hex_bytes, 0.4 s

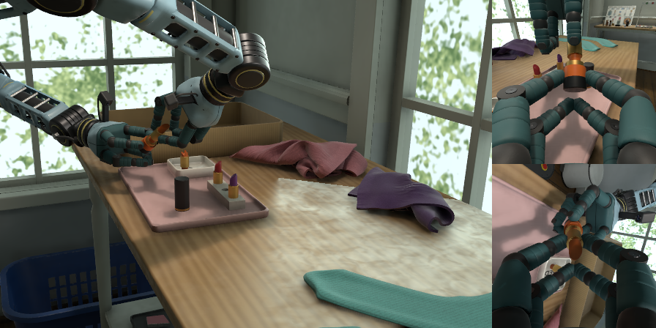R -135 245 990, -63 62 47, -46 -78 42, 10, tips 19 -12 129, 19 14 130, -19 5 127, -19 -5 127. L -180 289 1002, 79 7 -61, -62 0 -79, 18, tips 18 18 130, 19 -16 130, -19 -5 130, -19 5 130. Camera 1126, 0 29 96, 100 -2 0

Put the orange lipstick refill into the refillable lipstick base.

804804829800800800FFF800800800800800800800800800800800800800800800800800800F8E8008008007F37FF800800800800800800800
